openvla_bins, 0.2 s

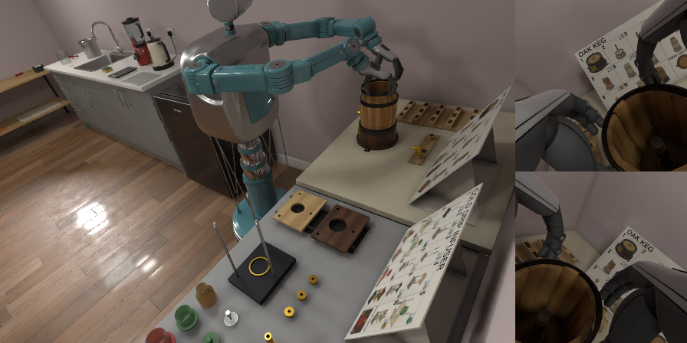R 471 -309 1167, 28 63 72, 89 11 -44, 61, tips 6 8 123, 20 84 124, 4 84 125. L 526 -382 1244, 9 88 47, -81 -20 54, 54, tips 8 -16 124, 21 -86 125, 4 -85 125. Base. Camera 1575, -21 -77 -60

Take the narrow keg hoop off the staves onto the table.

127 123 125 128 128 128 122 128 128 128 128 128 128 128 128 128 127 123 124 128 128 128 102 130 129 128 128 128 128 128 128 128 128 128 128
